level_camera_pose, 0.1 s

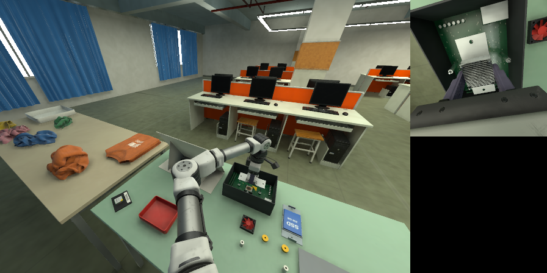R 250 554 513, 0 100 0, -46 0 -89, 55. Base. Camera 671, 0 51 86, 100 0 0
R562639378500600500454500411055 B500500500

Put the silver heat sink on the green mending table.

R567631374500600500464500407046
